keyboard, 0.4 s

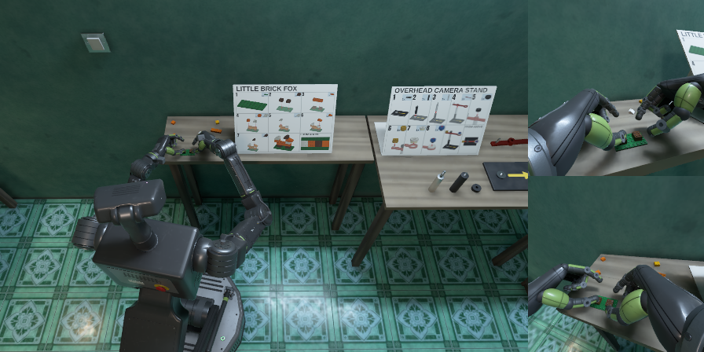R -298 1286 987, -70 71 0, -3 -4 100, 17, tips 16 25 125, 15 70 126, 6 44 74, -10 40 66, -22 39 60. L -355 1292 1002, 66 62 42, 11 47 -87, 16, tips 15 -25 124, 15 -69 126, 6 -43 74, -10 -40 66, -21 -39 59. Base. Camera 2108, 0 84 55, 100 0 0

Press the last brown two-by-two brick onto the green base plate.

R> a13 f12 w2 k2 e1 l3 L> z3 thumb 0 -1 0
